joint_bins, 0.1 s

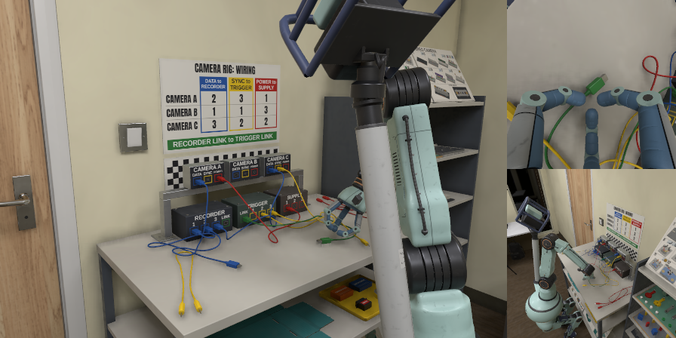R joints 43 -2 125 44 69 -76, 312 -98 881, 21 52 -83, 96 7 28, 18, tips 0 -18 133, 15 9 132, -14 9 132. Torso joints 91. Base. Camera -403 773 1296, 77 -61 -20, -62 -79 0

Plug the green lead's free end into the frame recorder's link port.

125 129 130 130 124 126 33 128 128 128 128 128 128 128 128 128 128 128 128 128
